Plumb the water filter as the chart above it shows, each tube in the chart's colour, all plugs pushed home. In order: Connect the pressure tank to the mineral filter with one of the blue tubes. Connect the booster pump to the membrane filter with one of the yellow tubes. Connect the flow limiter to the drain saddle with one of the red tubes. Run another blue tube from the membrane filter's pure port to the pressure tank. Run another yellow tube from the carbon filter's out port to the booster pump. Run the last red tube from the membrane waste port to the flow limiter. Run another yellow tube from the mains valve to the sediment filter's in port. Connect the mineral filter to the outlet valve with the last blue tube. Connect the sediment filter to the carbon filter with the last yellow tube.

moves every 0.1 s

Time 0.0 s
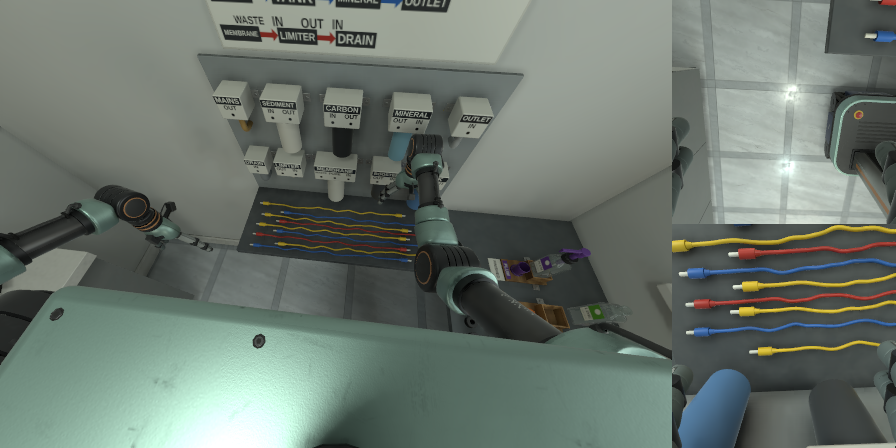C561 R558661362500600500401500512126t500425646i512574647m488574647e555608283 L382662320500600500599500488126t500575645i512426647m488426647e364567251 E507561

R501499499 L501498498
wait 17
R502499497500501500500t500501500i500499500m500499500 L501499498500501500500t500499500i500501500m500501500
R507500487501505500500t500509500i500491500m500491500 L505499499500506501500t500491500i500509500m500509500
R513501476502511500500t500512500i500488500m500488500 L510500500499512501500t500488500i500512500m500512500
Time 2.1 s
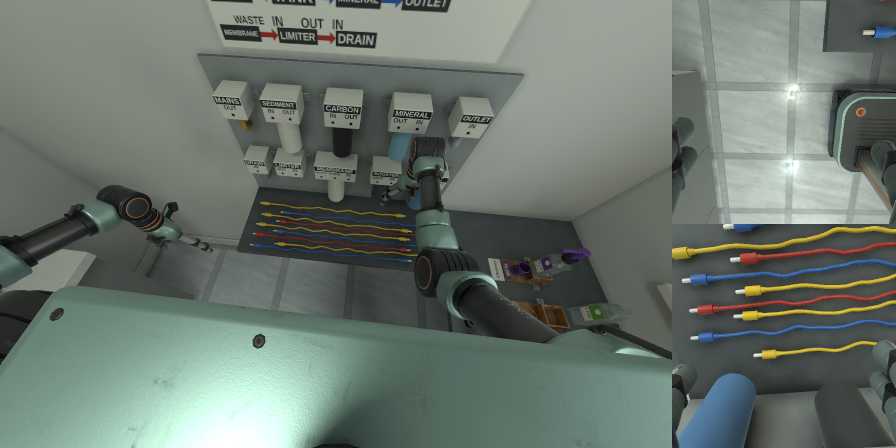C561 R560662359500600501401500517120t500431646i512568647m488568647e556610280 L384662320499600499598500482121t500570646i512432647m488432647e365569250 E507561

R520502465503517500500t500511500i500489500m500489500 L516501501498519501500t500489500i500511500m500511500
R525502457503521500500t500508499i500490499m500490499 L520502502497524502500t500492500i500511500m500511500
R528503454503522500500t500506500i500489500m500489500 L523502503497526502500t500493500i500511500m500511500
R530504454504524499500t500506500i500489500m500489500 L524503503497528503500t500494500i500511500m500511500
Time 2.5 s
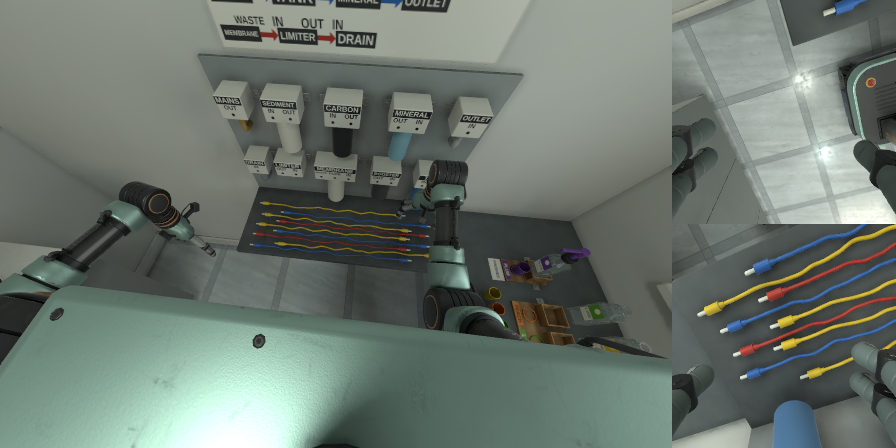C561 R570663342502600506411499546095t500442646i512554647m488554647e560621264 L392663322497600496586501449095t500558646i512446647m488446647e373589248 E507561

R531504456504525498500t500506500i500488500m500488500 L523504503498529503500t500494500i500511500m500511500
R533504457503526498500t500507500i500489496m500489496 L523504503498529503500t500494499i500511496m500511496
R533504461503526498500t500508500i500489491m500489491 L522503503498529504500t500493500i500511492m500511492
R535504465503526498500t500508500i500487485m500487485 L522503503499529504500t500492499i500513485m500513485
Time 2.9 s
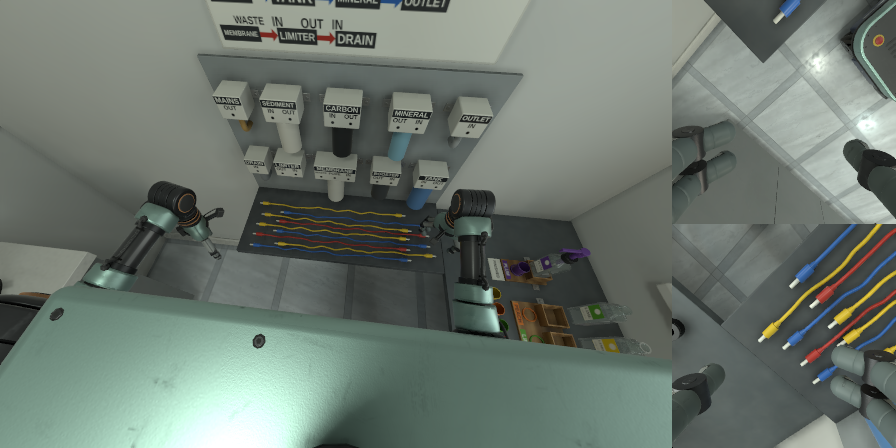C561 R584665324508599510436498577071t500450646i512538641m488538641e571627244 L401665324490599496556502417073t500551646i512461641m488461641e385605249 E507561

R537504470502526498500t500509497i500489488m500489488 L522502502499530504500t500491496i500512487m500512487
R538504475502525498500t500509493i500489493m500489493 L521502501499529504500t500491493i500511492m500511492
R538504476502525497500t500509489i500490497m500490497 L521503502500530504500t500491490i500510497m500510497
R538503476502525497500t500512487i500494499m500494499 L520503502500530504500t500487487i500511499m500511499
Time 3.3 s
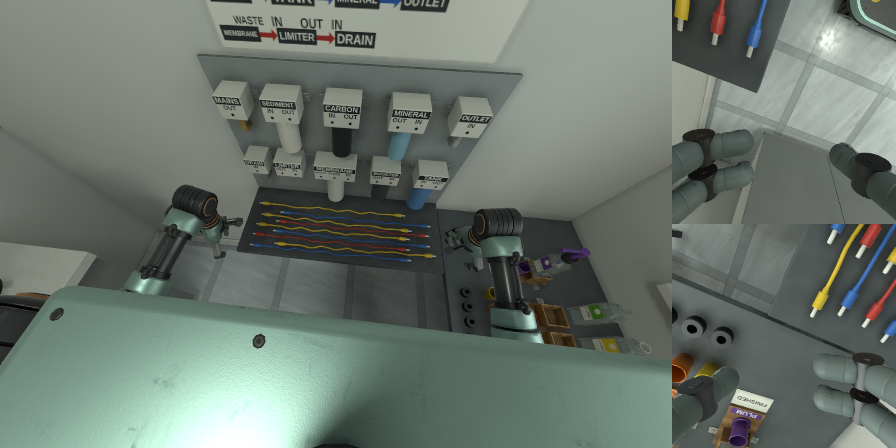C561 R600666314515598508468497595046t500462637i512525631m488525631e587624231 L410667325483599501515504401046t500538637i512475631m488475631e398616248 E507561

R535503476502524497500t500511490i500494499m500494499 L519502501500527503500t500489491i500505500m500505500
R530503477502522497500t500508495i500495500m500495500 L517502501501524503500t500492495i500505500m500505500
R524502481501517497500t500506498 L513502500501520503500t500495498
R518501484500513498500t500505500 L510501500501516502500t500495500i500502500m500502500
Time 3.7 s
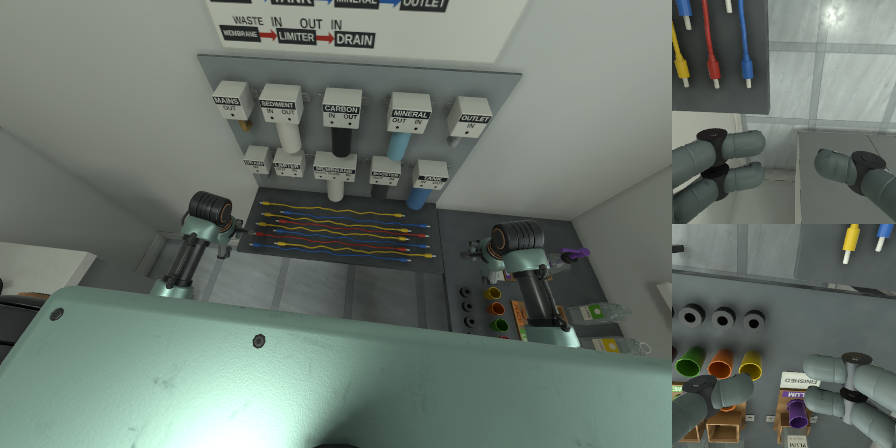C561 R612668305521598505496496600030t500473629i512520631m488520631e600617223 L416668326480598508482505402030t500527629i512481631m488481631e407621245 E507561

R510500490500508499500t500508500 L505501500500509501500t500493500
Rt500506499i500497499m500497499 L501500500t500495499i500501499m500501499
Rt500503500i500499500m500499500 Lt500492497i500505498m500505498
Rt500503498i500496498m500496498 Lt500499500i500501500m500501500
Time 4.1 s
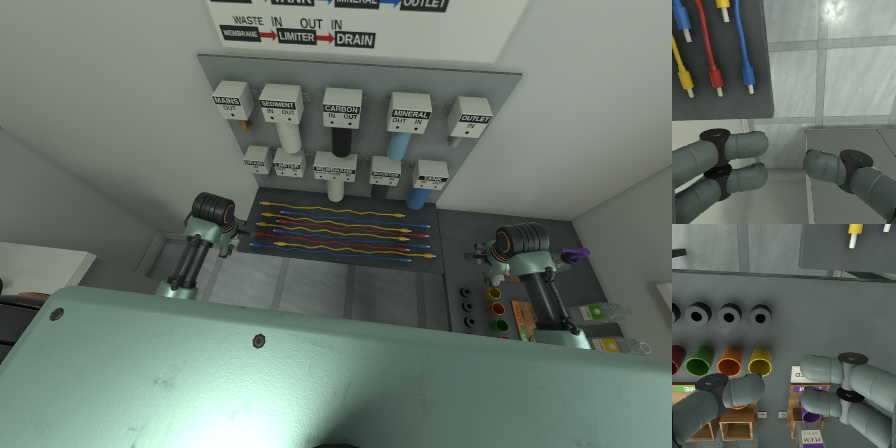C561 R614668303522598504501496600022t500479629i512518630m488518630e603615221 L417668326480598509477504403019t500519628i512483629m488483629e410622244 E507561

Rt500501500i500501500m500501500 Lt500495499i500504499m500504499
Lt500501501i500497501m500497501
Ri500502501m500502501 L500499498t500501501
R500499498 L500499498i500497501m500497501
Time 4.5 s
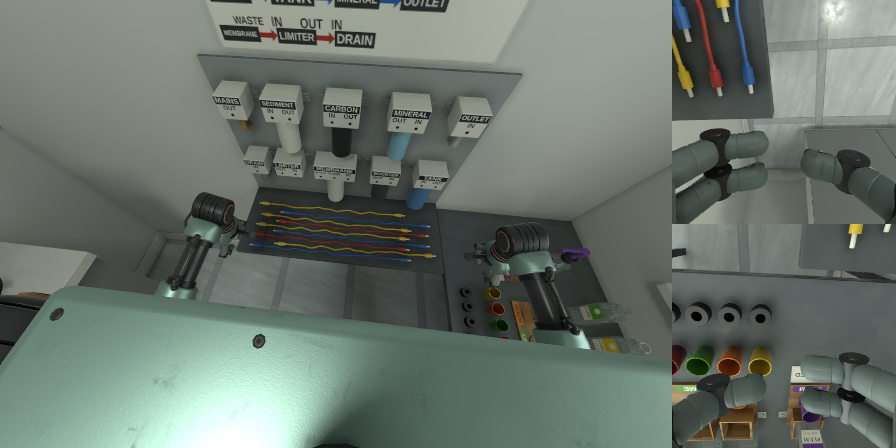C561 R614668303522598504501496600021t500480629i512518630m488518630e603615221 L417668326480598509477504403021t500519629i512482630m488482630e410622244 E507561

hold
hold
hold
E497492
E490469
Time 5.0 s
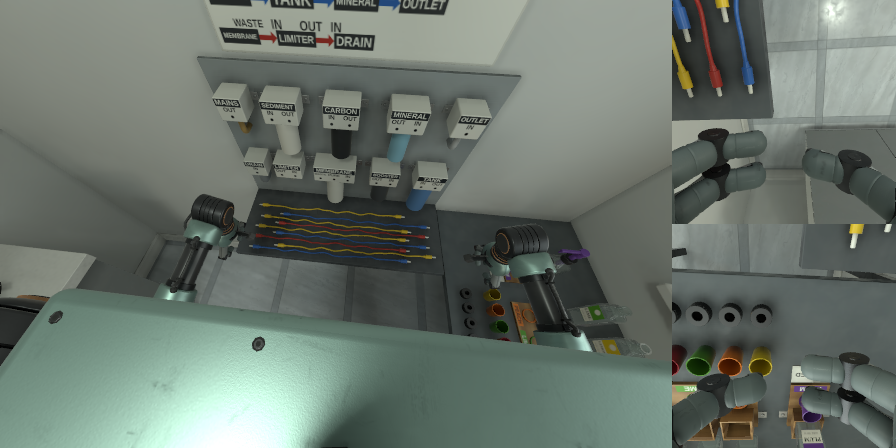C560 R614668303522598504500496600021t500480629i512519630m488519630e603616221 L416668325480598509478504403022t500520629i512481630m488481630e410622244 E506560

E481442
E475425
E477431
E485455
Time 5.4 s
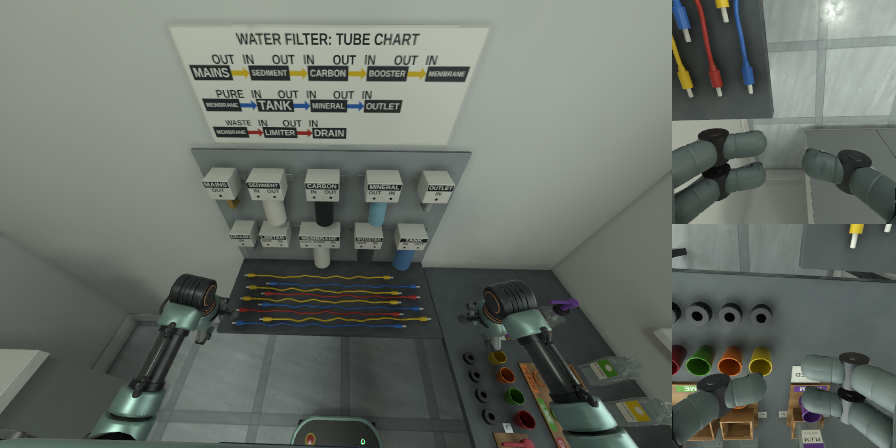C544 R607674310521598506491496599021t500480629i512519630m488519630e604621227 L408674313479598507487504401022t500520629i512481630m488481630e409628231 E501544

hold
hold
hold
hold
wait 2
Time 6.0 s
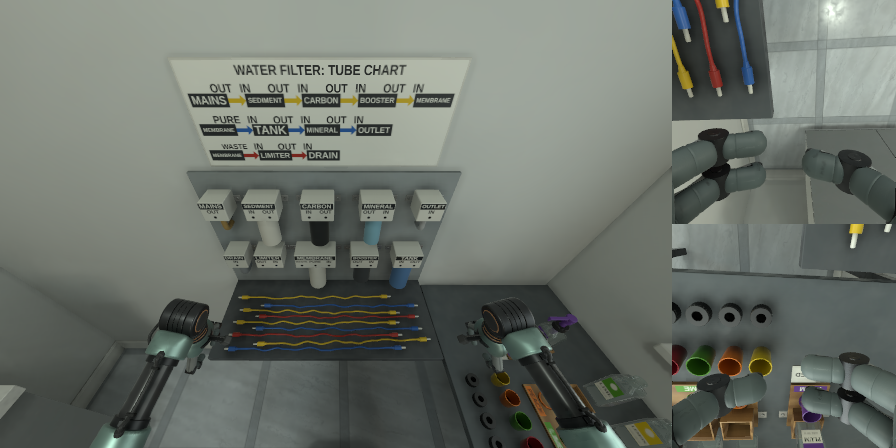C541 R605675311521598507489496599021t500480629i512519630m488519630e604622228 L407675311479598507488504401022t500520629i512481630m488481630e409629229 E500541

B501502500
B503512498
B507526495
B511537494
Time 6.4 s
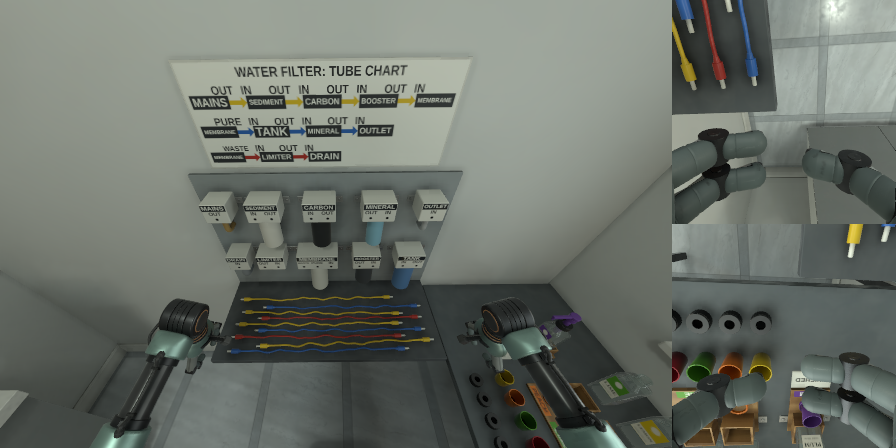C541 R604676311520598507489495599021t500480629i512519630m488519630e602622229 L405674312479597507488504401022t500520629i512481630m488481630e407629229 E500541

B511537494
L495502500500500499500 B508527496
R501499499 B503511498
hold
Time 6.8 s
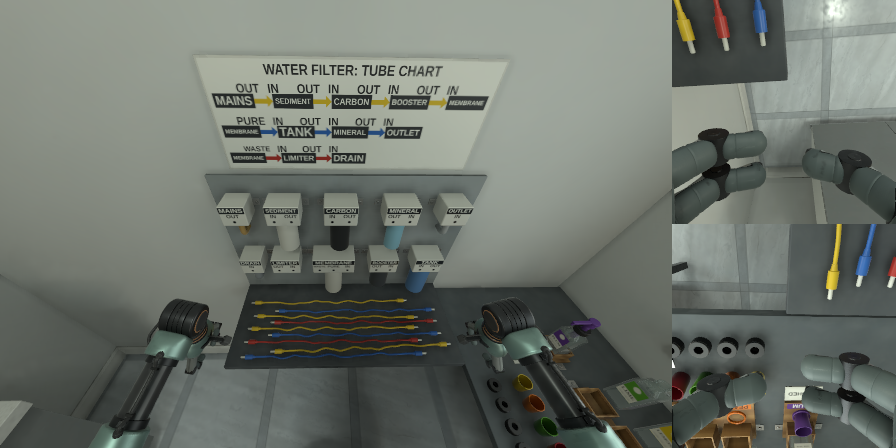C542 R607674310522597506489496599021t500480629i512519630m488519630e609622227 L409676310481598506488504401022t500520629i512481630m488481630e413629228 E500541

hold
hold
hold
hold
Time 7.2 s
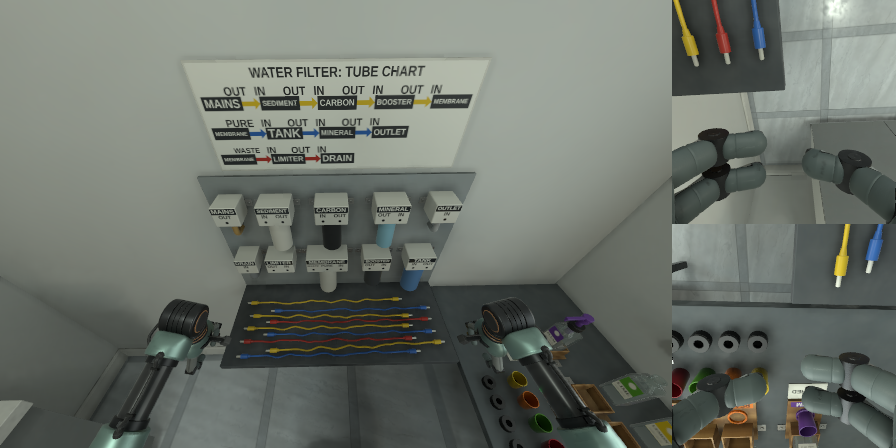C541 R605675311521598507489495599021t500480629i512519630m488519630e603622229 L406675311479598507488504401022t500520629i512481630m488481630e407629229 E500541

hold
hold
hold
L503497498
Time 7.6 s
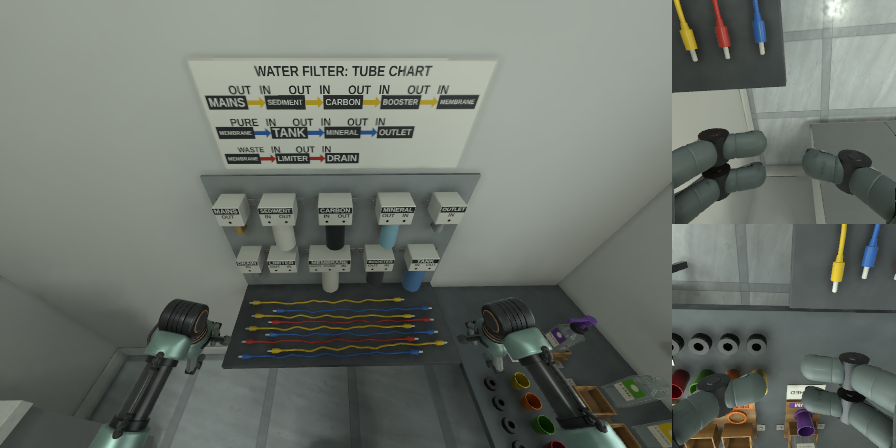C541 R605675311521597507489496599021t500480629i512519630m488519630e604622228 L407675311480598507488504401022t500520629i512481630m488481630e409629229 E500541

R498502500 L503501499
R488509502 L506510501
R478517505 L511519504
R471526507 L516526505
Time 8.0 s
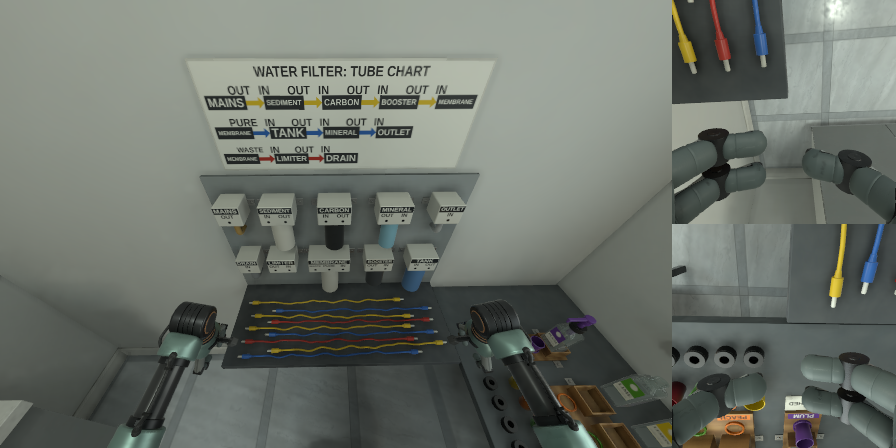C541 R599680313521598506490496599021t500480629i512519630m488519630e596627229 L411681312480598507488504401022t500520629i512481630m488481630e414631230 E500541

R466531508 L521530506
R463532508501499500500 L523531505501499500500
R462532508 L523531505
R469529508500499500500 L518528506500499501500
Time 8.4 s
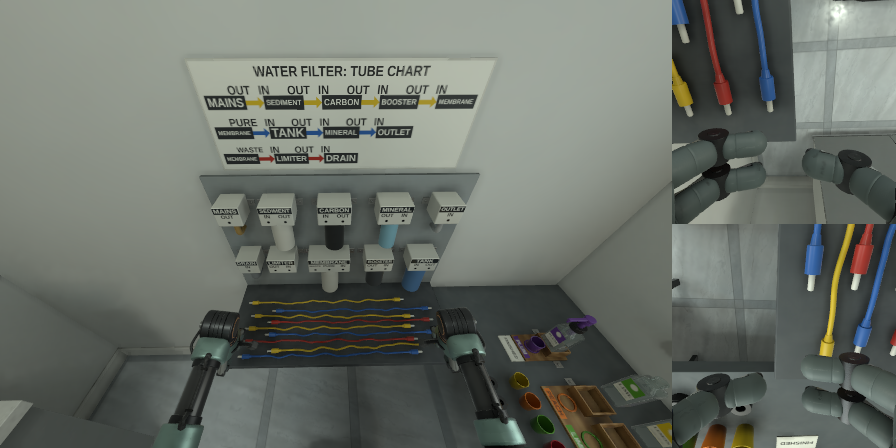C541 R584694317521598507489495599021t500480629i512519630m488519630e574634232 L420694315480598507489505401022t500520629i512481630m488481630e429635231 E500541

R477527507500499500500 L514527507
R486523508 L510523507
R492518506 L506518505
R497509502 L503508503
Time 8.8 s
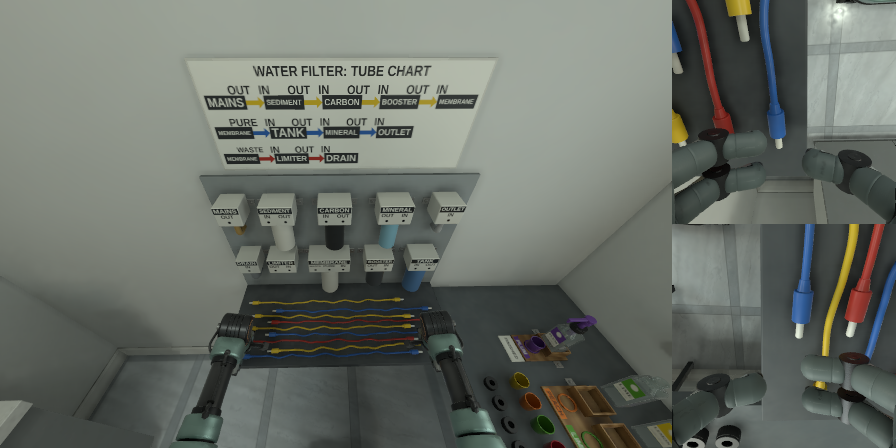C541 R578704320521598507488496599021t500480629i512519630m488519630e565635236 L424704318479598506490504401022t500520629i512481630m488481630e436636235 E500541

hold
L500499498
R500498499
hold
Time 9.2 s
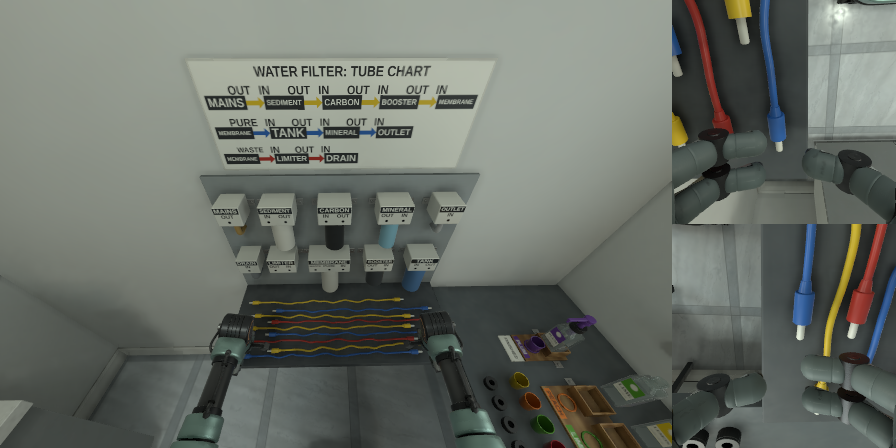C541 R578704320521598507488495599021t500480629i512519630m488519630e565635237 L424704318479598506490504401022t500520629i512481630m488481630e436636235 E500541

hold
R500499500 L499499500
R500499500 L499499500
R500499500
hold
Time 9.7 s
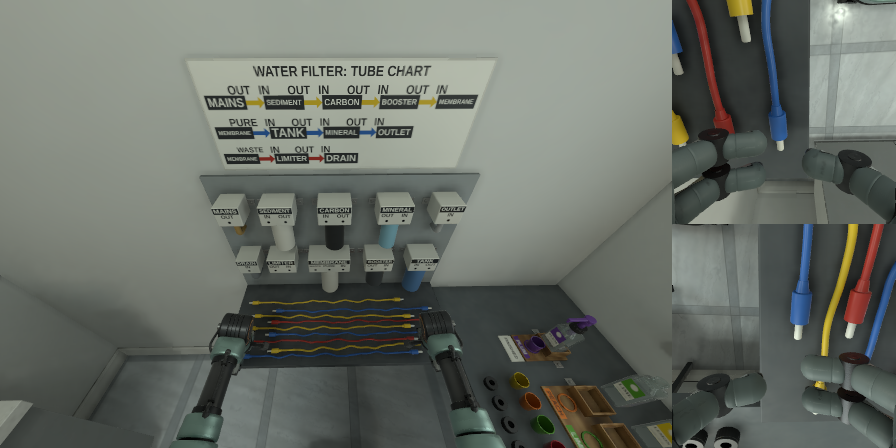C541 R578704320521598507488495599021t500480629i512519630m488519630e565635237 L424704318479598506490504401022t500520629i512481630m488481630e436636235 E500541

hold
R494504502
R489509505500499500500
R487511507
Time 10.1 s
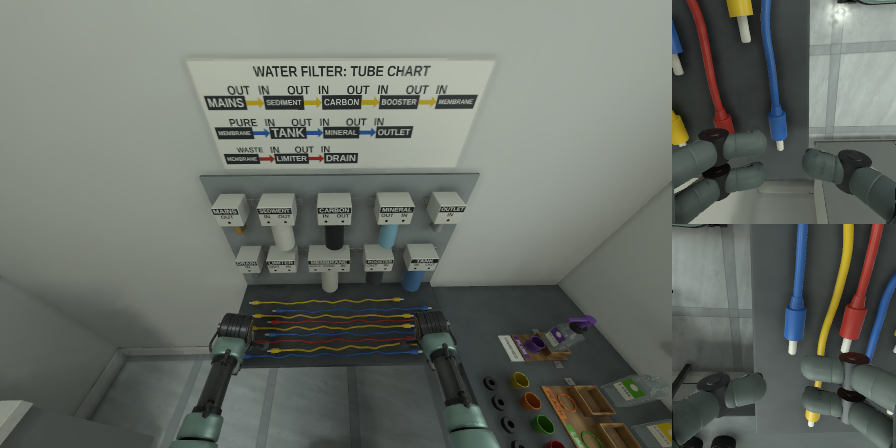C541 R575707322521598507487496599021t500480629i512519630m488519630e563635239 L424704318479598506490504401022t500520629i512481630m488481630e436636236 E500541

R489509506
R493505503
hold
R500499499
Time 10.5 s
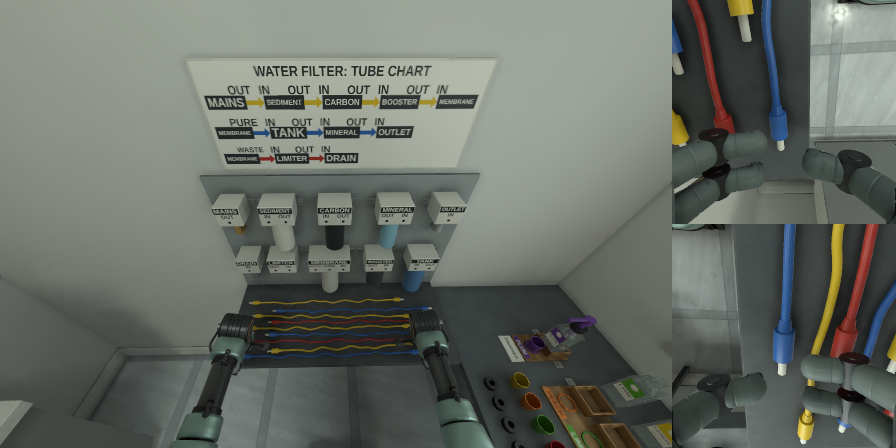C541 R573709323521598507487496599021t500480629i512519630m488519630e560635241 L424704318479598506490504401022t500520629i512481630m488481630e436636235 E500541

hold
hold
hold
R495503500499499500500 L498502501
R490507500498499500500 L497506503499499500500
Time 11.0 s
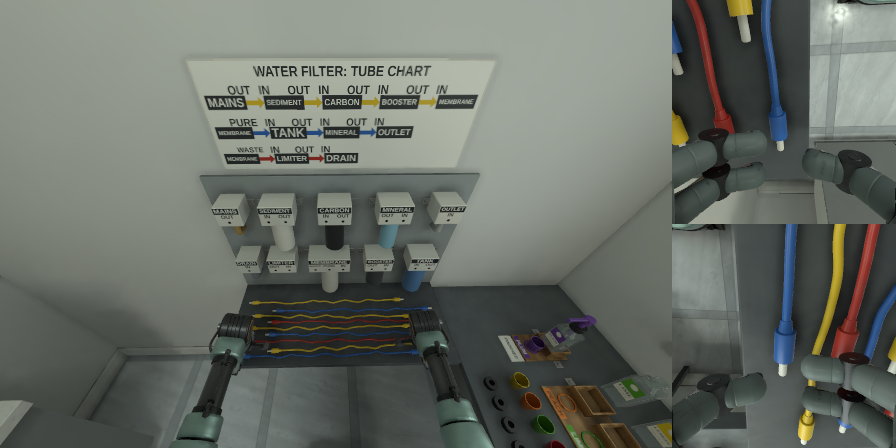C541 R572709323521598507487496599021t500480629i512519630m488519630e560635241 L423704318479598506490504401022t500520629i512481630m488481630e436636236 E500541

R487509500 L496511503
R489508499 L497515503499499499500
R493507496 L500515502
R496506493 L503513501
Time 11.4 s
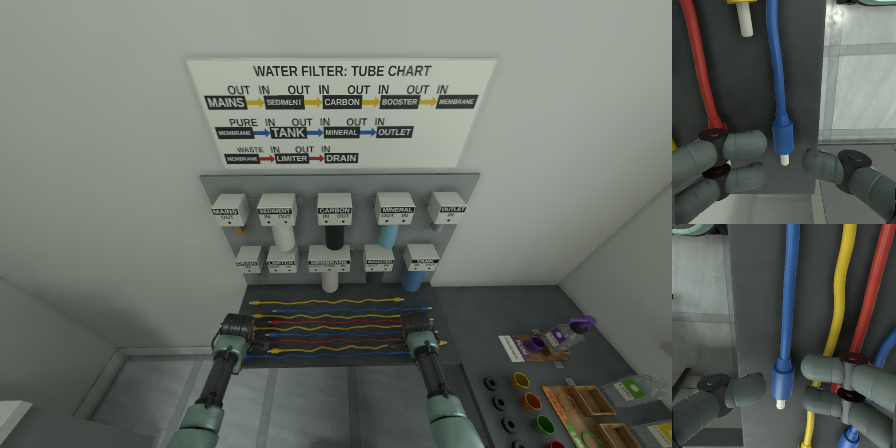C541 R568713323521598505486497599021t500480629i512519630m488519630e557635242 L423710320480598504491502400022t500520629i512481630m488481630e435635239 E500541

R500504492 L505509499
R501501492 L506507497
R501500492 L505506496
R500499493 L502505496
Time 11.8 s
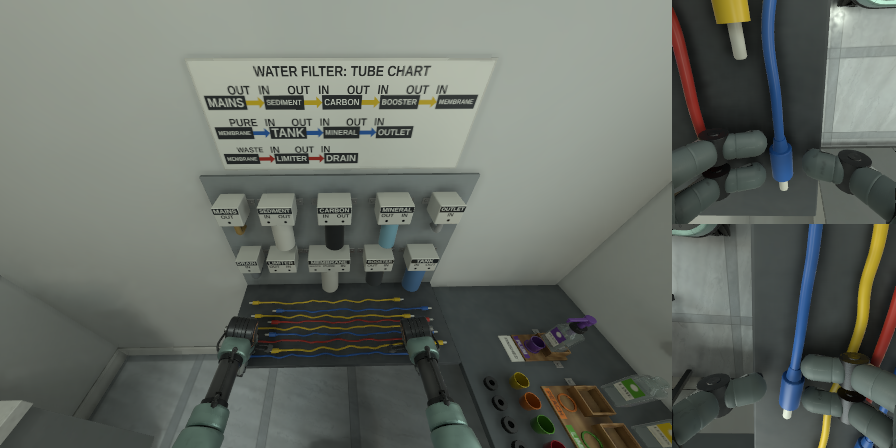C541 R567714320521598506486497599021t500480629i512519630m488519630e556635240 L424714319480598504491503400022t500520629i512481630m488481630e437635240 E500541

R500500495 L500503497
R500501498 L500501499
L500500499
hold
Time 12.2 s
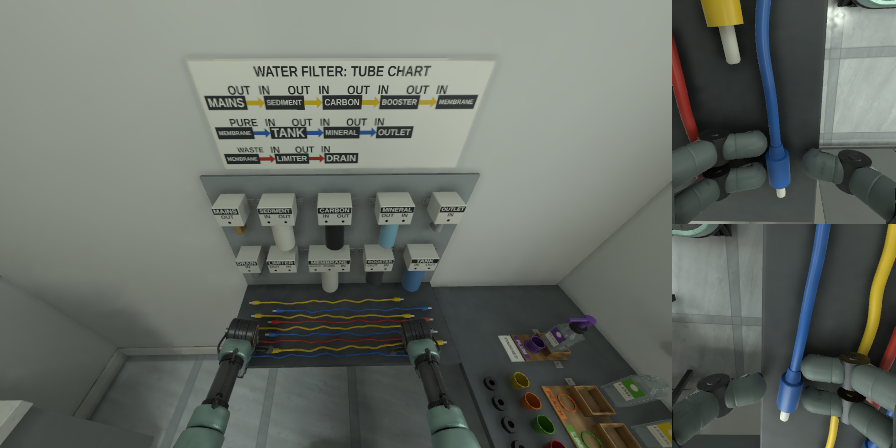C541 R568715319521598506486497599021t500480629i512519630m488519630e556635239 L425715319480598505491503400022t500520629i512481630m488481630e437635240 E500541

Rt500505500i500496500m500496500 Lt500495500i500503501m500504500
Ri500495500m500495500 Lt500494500i500504500m500505500
Rt500505500m500495500 Li500504500m500505500
Rt500503500i500495500m500495500 Lt500496500i500504500m500505500
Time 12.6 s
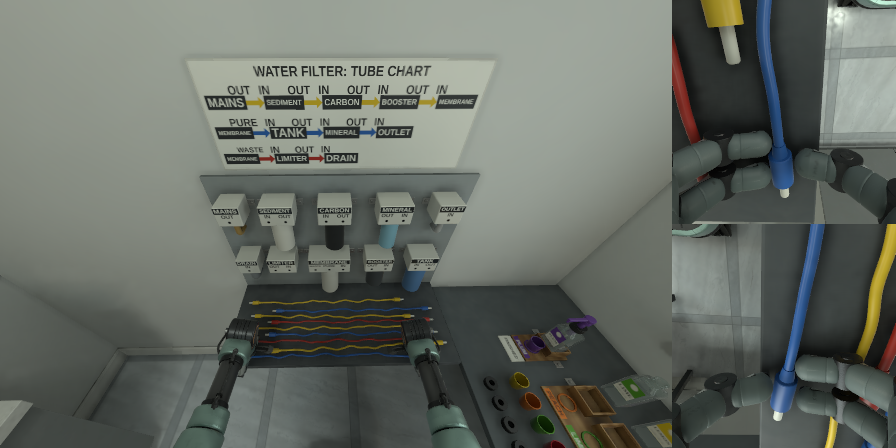C541 R568715319521598506486497599013t500485629i512515630m488514630e556635239 L425715319480598504491503400013t500515629i512485630m488485630e437635240 E500541

Rt500503500i500495500m500495500 Li500504501m500505500
Rt500498500i500500501m500495500 Lt500502500i500504501m500499500
Rt500503498i500497499m500497499 L500500499t500497498i500503499m500503498
Rt500513492i500490494m500490494 Lt500487492i500509495m500511494
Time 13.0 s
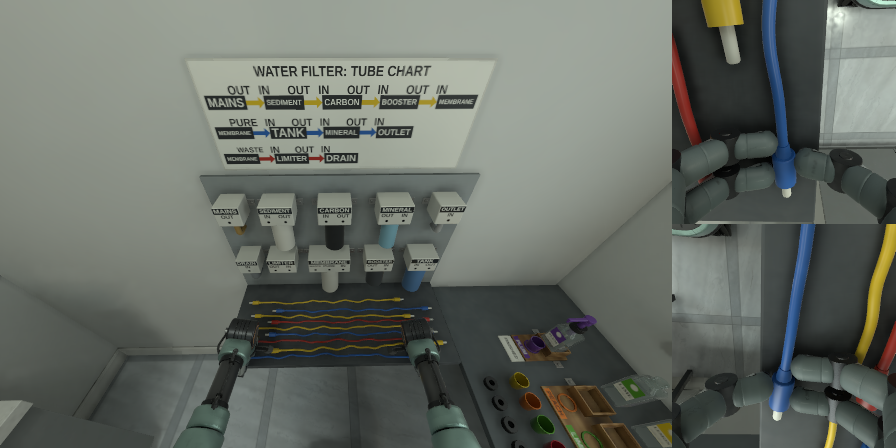C541 R568715319521598506486497599010t500485629i512512631m488511631e556635239 L425715319480598504491503400010t500515630i512488630m488487630e437635240 E500541

Rt500520486i500483490m500484490 Lt500480486i500515491m500517490
Rt500522484i500482489m500482488 Lt500479484i500517490m500519489
Rm500481488
Rt500522483i500483490 Lt500480486i500515491
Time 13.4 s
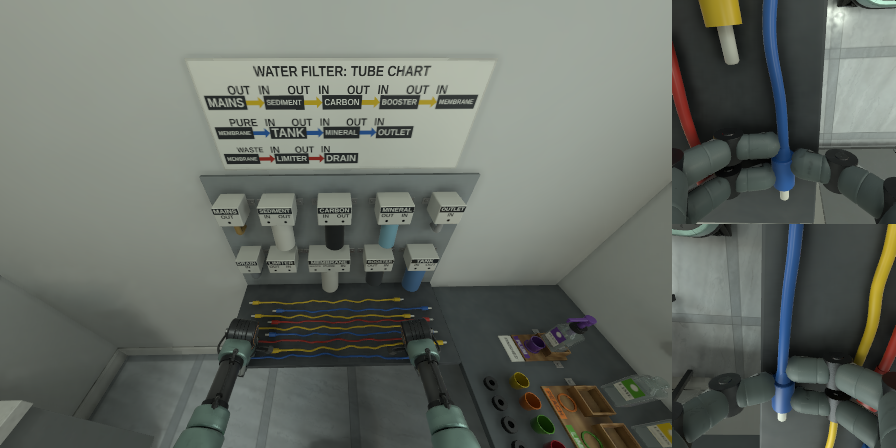C541 R568715319521598506486497599006t500487629i512509629m488511631e556635239 L425715319480598504491503400007t500512629i512490629m488488630e437635240 E500541

Rt500522483 Lt500483488i500513493m500516491
Rm500480487 Lt500485490i500512494m500515492
hold
hold
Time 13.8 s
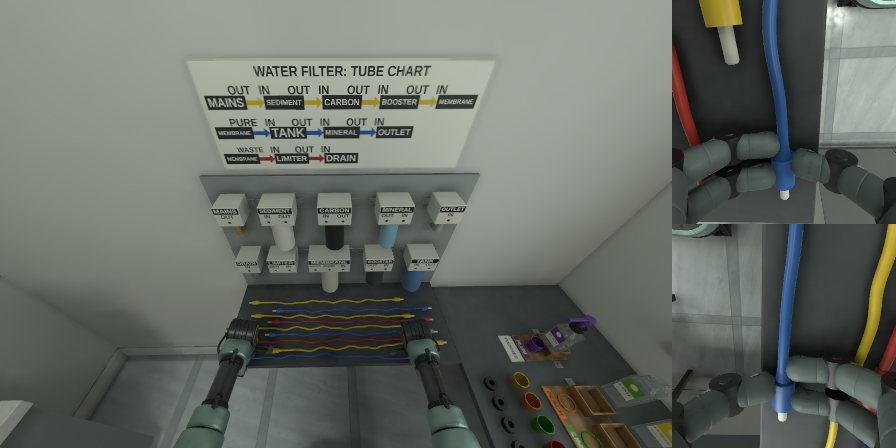C541 R568715319521598506486497599006t500487630i512509630m488511631e556635239 L425715319480598504491503400007t500512629i512489630m488488630e437635240 E500541

hold
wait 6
R499492499500499500500 L501492499500501500500
R499484500500497500500 L504483500502503500500
R498478503501494500500 L509473504504506500500
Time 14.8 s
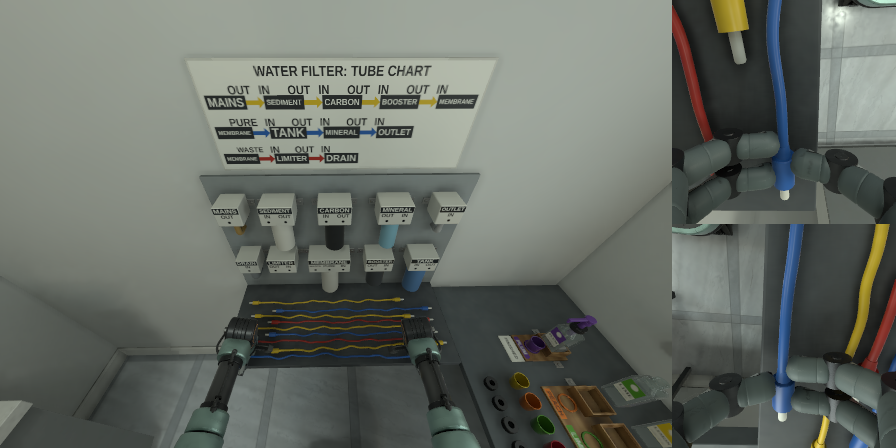C541 R567711319521598506483497599006t500487630i512509630m488511631e556635238 L426711319480598507488504401007t500512629i512489630m488488631e438635238 E500541

R496474507501491500500 L515466507506509499500
R495472511502489500500 L520462511509513498500
R494472513502487501500 L522461513510515498500t500483488i500513492m500516491
R494474514502486501500 L523462514510515497500t500481487i500515491m500518490
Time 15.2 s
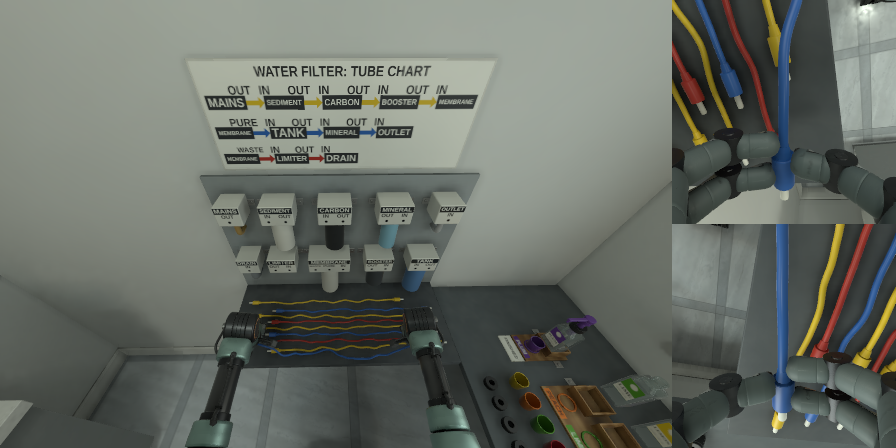C541 R565699325518598512466494594006t500487630i512509630m488511631e554635238 L434694325485596523470518406007t500512629i512489630m488488631e442636233 E500541

R494475515502485501500 L524463514510516496500
R493476515502485501500 L524465515510516496500
R493477515502485501500 L523466515510515496500t500481486
R494479515502485501500 L523466515510515494500
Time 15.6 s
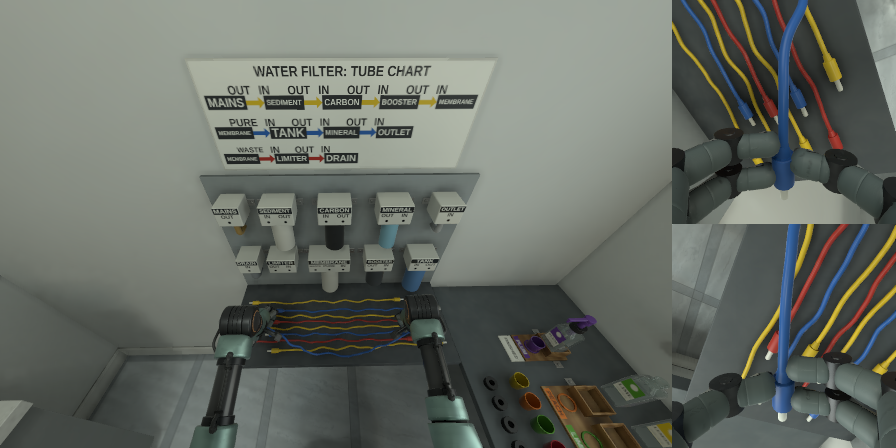C541 R562689332513597519446491584006t500487630i512509630m488511631e554635240 L445679332499592539451533420006t500512629i512490630m488488631e447635230 E500541

R494480514502486501500 L523467515509515494500
R493481514502486501500 L523466515509516494500
R492483513502485501500 L524465515509516493500
R493484513503485501500 L524465515508515492500
